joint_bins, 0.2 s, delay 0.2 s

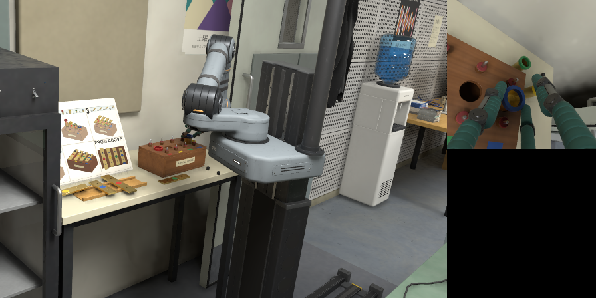R joints 13 118 54 111 122 49 -90, -38 -533 140, -7 -80 -60, -5 -59 80, 46. Torso joints 794. Base. Camera 944 1162 690, -54 -79 -30, -84 53 12

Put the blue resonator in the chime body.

127 128 136 124 131 131 123 86 128 128 128 128
